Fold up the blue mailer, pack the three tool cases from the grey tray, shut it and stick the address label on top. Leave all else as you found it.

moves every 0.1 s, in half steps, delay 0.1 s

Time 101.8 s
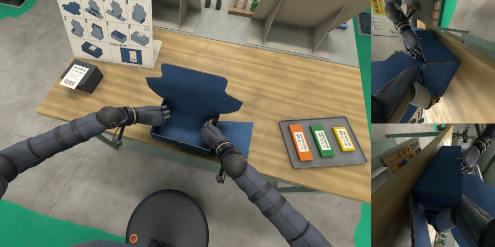C567 R528664315532561573408500540000t516534623i522546624m505548625r487550623l473550609e583620210 L474660330521570568404500529016t515468625i521437626m504437626r488437622l472435609e374616266

L501522502500500500500t499495500i500507500m500506500r500505500l500506500
L501522502t499495500i500502500m500506500r500505500l500506500
L498526501t500497500i500500499m500506500r500505500l500506500
L496528502501500502500t501494498i500506498m500502499r500508500l500506500
Lt502486495i499510497m500503498r500502499
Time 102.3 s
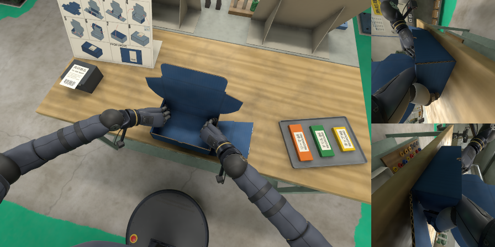C567 R528664315532561573408500540000t516534623i522546624m505548625r487550623l473550609e583620210 L475663330522570568404501529007t514465625i521443626m504444627r487444622l472444610e375617266

Lt503478491i499514495m501505496r501504498l501503499
Lt504477491r501505498l501503499
R500502504500500500500 Lt504477491i499513495m501505497r501503499
hold
Lm500505498r500504498
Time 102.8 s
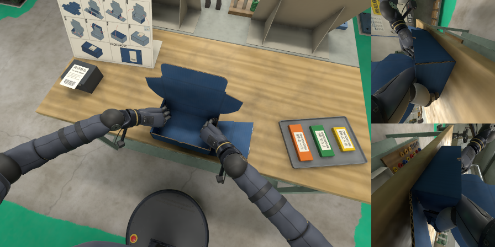C567 R528664315532562572408500540000t516534623i522546624m505548625r487550623l473550609e583620211 L475663330521570568404500530004t514464625i521446625m505445625r488445622l472446610e375617266

hold
hold
Rt501508498i499495498m500498499 L495516503t502488496i500506498m500503499r501502499l501501500
Rt500499500i500499500m500499500r500499500 L495508503t500499500i500499500m501500500r501500500l500499500
Rt500498500i500502500m500502500r500502500l500502500 L495502503t500502500i500499500m500498500r501498500l500498500
R501498502t500498500i501505501m500503500r500504500l500503500 L496496502t500503500i500498500m500497500r500497500l500498500
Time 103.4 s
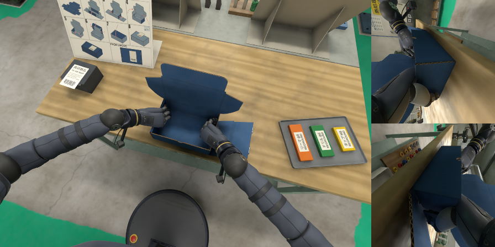C567 R528664316532561572408500540000t516533624i522547624m505548625r487550623l473550609e583620211 L475663330521571568405500530006t514465625i521445626m504444625r487445622l472445610e375617266

R499472498502502499500t500498500i501505500m500505500r500505500l500505500 L497496504t500504499i500497499m500496499r500496500l500498500
R501444497t500493500i501513500m500510500r501510500l499512500 Lt500503500l500496500
R503430496501500502500t500484500i500518501m500520501r500518499l498520501 Li500498500
R506430495496498506500t500478500i500525501m500527500r500529499l500525501 Lt501500500i500497500r500497500l501495499
R515442489489496514500t500476500i499526501m500528500r500530499l500529499 Lt501498500m499500501r500498500l500495499
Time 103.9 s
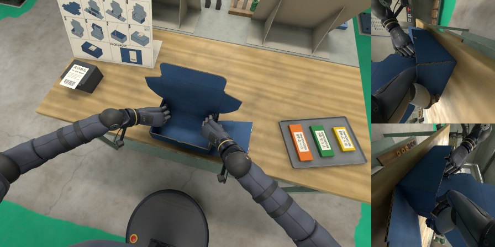C567 R528651315531562572408499540028t516521624i523563625m505565625r487565623l471567609e588614212 L474662331521570569404500529015t514470625i521441625m505440625r488440622l472440610e375617266

R524456484481494525500t499483500i498523500l499520499
R530470479475492532500t499493500m500511500l501511498 Lm499500500l500498500
R533478476473492533500t499500500e556408496
R534482477475492532500l501501500 Lm500499500
R531484481477494531500l501500500 Ll500501500
